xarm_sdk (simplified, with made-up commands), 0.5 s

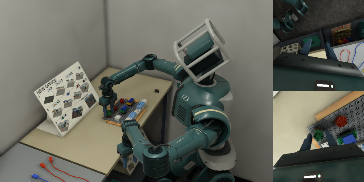R 503 -327 42, 0 -1 -100, -66 -75 1, 46. L 366 161 107, 0 0 -100, 81 58 0, 46. Base. Camera 350 1147 1103, -1 -85 -52, -100 1 1
right.set_servo_cartesian([502.9, -327.1, 41.8, 179.5, -0.3, -41.5])
right.set_gripper_position(352)
left.set_servo_cartesian([365.6, 161.5, 107.2, 179.8, 0.1, 125.6])
left.set_gripper_position(356)
base.move(0.0, 0.0, 0.0)

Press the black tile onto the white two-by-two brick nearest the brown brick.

right.set_servo_cartesian([488.6, -341.8, 75.8, 179.6, -0.3, -43.9])
left.set_servo_cartesian([365.7, 161.5, 107.1, 179.8, 0.1, 125.6])
base.move(0.0, -0.1, 0.0)
